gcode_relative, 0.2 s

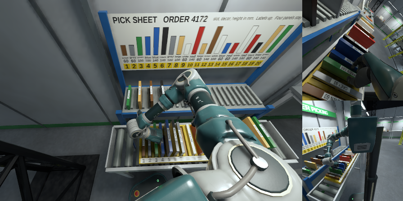R 327 -167 888, 4 -3 -100, -41 -91 1, 15, tips 15 26 125, 15 70 125, 7 42 72, -10 40 65, -22 40 58. Base. Head -26 52. Camera 121 -36 1578, 55 -27 -79, -44 -90 0

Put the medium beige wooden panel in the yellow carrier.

G91 G1 X21.8 Y-2.3 Z30.1 A-0.3 B-0.6 C0.0 S14.0
M100 (index) 0.0 -1.4 0.0
M100 (middle) 0.0 1.2 1.0
